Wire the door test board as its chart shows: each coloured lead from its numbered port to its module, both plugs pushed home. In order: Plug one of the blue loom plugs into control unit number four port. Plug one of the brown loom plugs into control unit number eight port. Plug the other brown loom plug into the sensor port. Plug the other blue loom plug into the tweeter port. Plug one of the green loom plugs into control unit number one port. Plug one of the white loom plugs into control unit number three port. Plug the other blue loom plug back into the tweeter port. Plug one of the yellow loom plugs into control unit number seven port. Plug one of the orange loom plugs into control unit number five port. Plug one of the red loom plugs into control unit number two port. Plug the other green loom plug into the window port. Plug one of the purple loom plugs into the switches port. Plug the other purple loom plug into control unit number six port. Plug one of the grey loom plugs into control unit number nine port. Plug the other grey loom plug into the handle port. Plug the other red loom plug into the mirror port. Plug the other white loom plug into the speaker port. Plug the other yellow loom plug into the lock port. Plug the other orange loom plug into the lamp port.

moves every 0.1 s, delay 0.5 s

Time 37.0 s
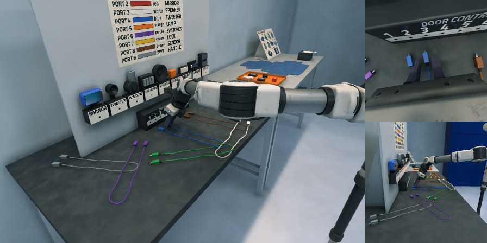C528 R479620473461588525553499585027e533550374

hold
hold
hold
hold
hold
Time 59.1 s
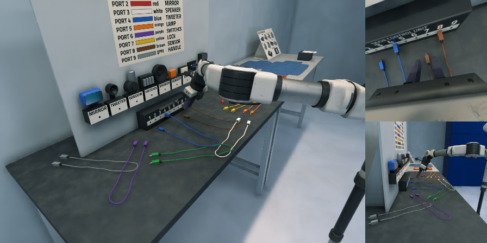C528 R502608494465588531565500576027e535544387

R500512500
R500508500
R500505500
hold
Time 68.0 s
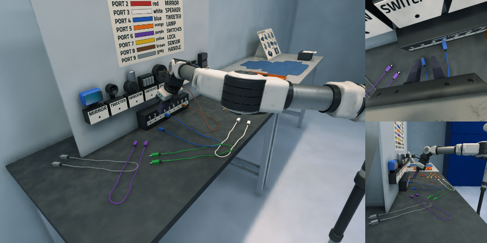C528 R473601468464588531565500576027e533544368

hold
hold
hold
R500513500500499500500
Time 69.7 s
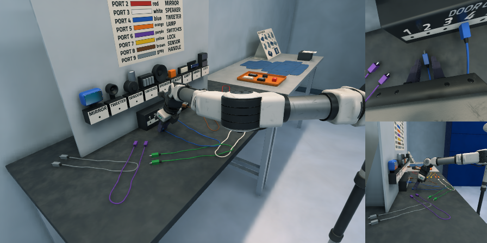C528 R472621464463588529562500579027e533554366

hold
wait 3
R500495500
R500485500
R500475500e500484500
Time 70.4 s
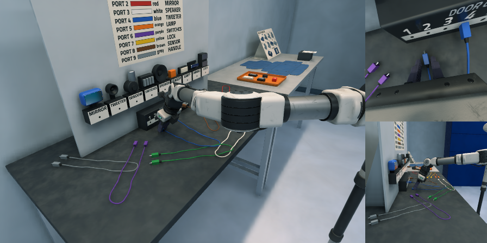C528 R472622464463588529562500579017e533554366

R500470500
R500474500
R500487500
hold
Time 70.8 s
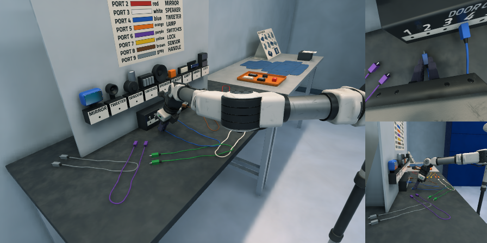C528 R472621464463588529562500579012e533554366

hold
R498485497
R496468493
R492455487e503477492
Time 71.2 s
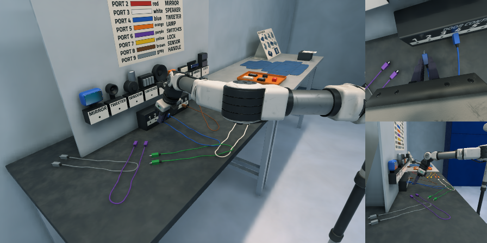C528 R472610464463588529562500579012e533548366

R489452483e504476490
R484452477e504480488
R482457473e504484487
R477470465e504490483
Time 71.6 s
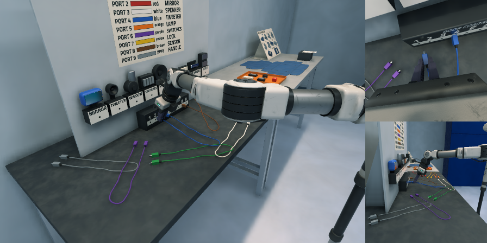C528 R471606463463588529562500579012e533547365

R472483459500501500500e503497481
R469491456e502502482
R470494460e501504487
R471503477e498508502
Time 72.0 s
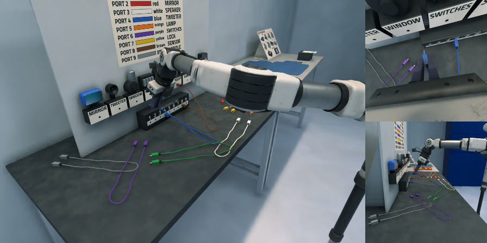C528 R466586455463588529562500579012e535538361

R472512495e495511517
R477516508
R483513511
R490508509
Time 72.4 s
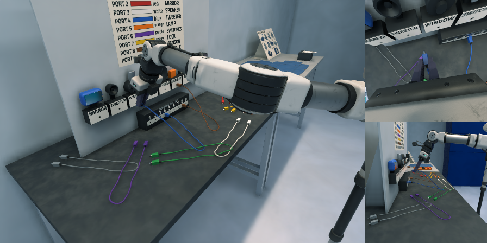C528 R455579439463588530562500578012e536536354

R494504506
R497501503
hold
R499500501
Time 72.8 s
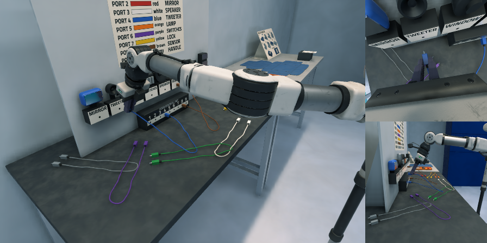C528 R445583436464588529562500578012e535540358

hold
hold
hold
R497501504
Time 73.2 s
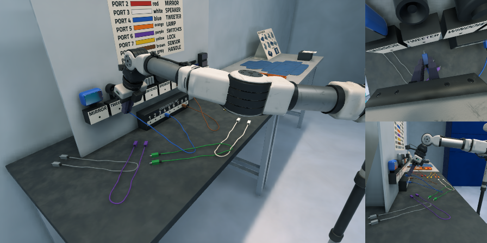C528 R442585438463588529562500578012e534542364

R495502509
R494502510
R494501508
R494500506
R494500505
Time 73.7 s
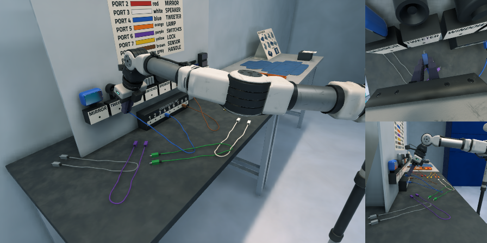C528 R442585439463588529562500578012e534542364

R493500506
R493500506
R492501507
R492501507
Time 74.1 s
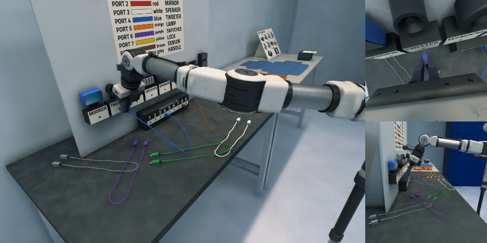C528 R440585442463588529562500578012e533543370

R494501505501500501500
R494501505
hold
hold
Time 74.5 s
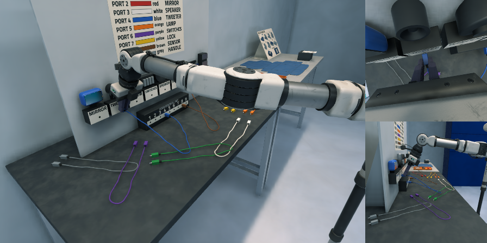C528 R438585443464589529562500578012e534543376

R497500502
R501500499
hold
R501500499
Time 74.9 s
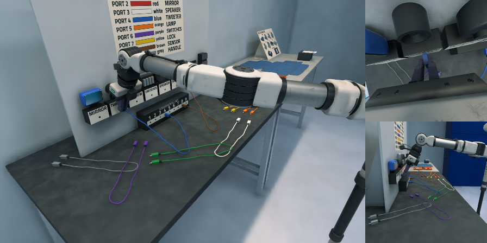C528 R437585444465589528563500578012e534543379

hold
hold
R501499499500500500515
hold
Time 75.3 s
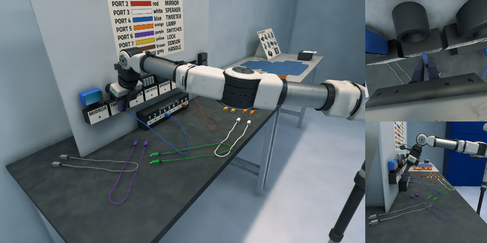C528 R437585444463588529562500578012e533543376

hold
hold
hold
hold
R502495499
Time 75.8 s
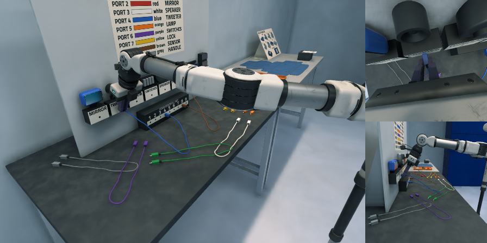C528 R437585444463588530562500578012e533544375

R505485496
R512476489500498500500e501483479
R522474481500494500500e504477461
R529489474500485499500
R531514471500474499500
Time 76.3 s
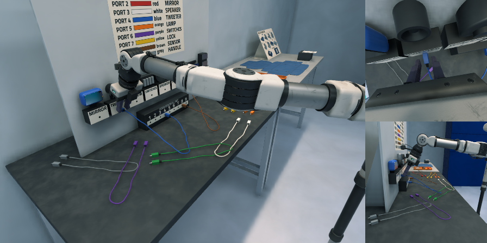C528 R438585443463588530562500578027e533543375

R531534471499467499500
R531541472499464499500e508490474
R531538473500465500500
R529534474500468500500
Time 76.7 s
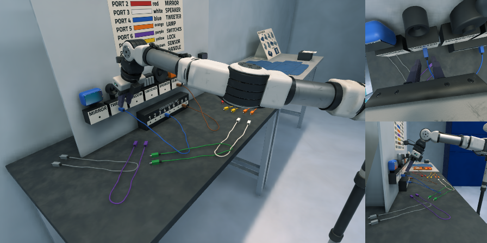C528 R441578441462588529561500579027e535537366

R525532477500472499500
R521529481500476499500
R516525487500482499500
R510520492500489499500e499504501
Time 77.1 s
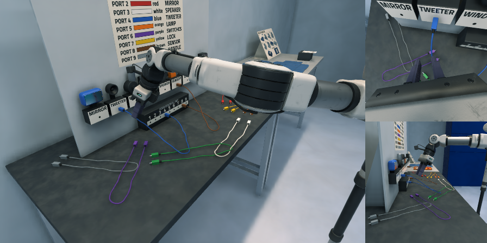C528 R456587428454588510521500598027e538533350

R504516497
R501510499500499500500
R500506500
R500503500
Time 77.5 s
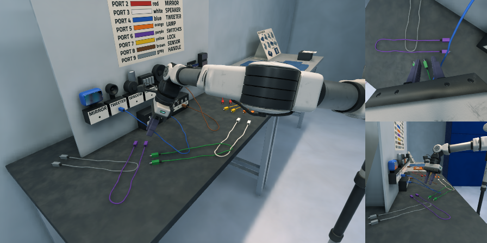C528 R467600418454588491480500598027e539533346

hold
hold
hold
hold
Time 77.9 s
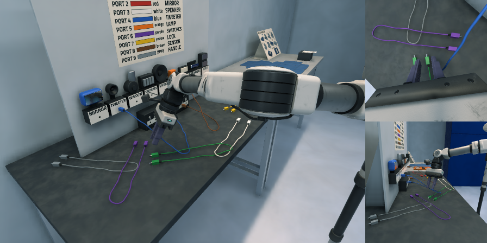C528 R469607417455588487471500596027e538535347

R502513500500501500500
R503525500499503500500
R503528500e498511500
R501522500500502500500
R501516500
